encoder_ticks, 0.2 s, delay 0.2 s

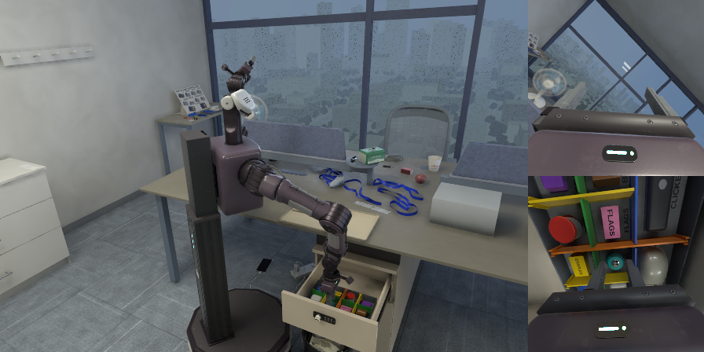R joints 63 48 -124 88 -35 -16 2, 348 -288 38, 0 0 -100, -81 -58 0, 37. L joints 78 57 -1 133 -2 -108 56, 295 441 999, 56 77 30, 46 -60 65, 110. Torso joints 595. Base. Camera -390 -1376 1179, 35 86 -38, 92 -40 -5
2769,2597,636,3050,1652,1864,2068,37,2934,2702,2041,3560,2030,816,2688,110,595,0,0,2048

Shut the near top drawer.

2883,2754,635,3251,1610,1821,2055,42,2934,2702,2041,3560,2030,815,2688,110,595,0,0,2048
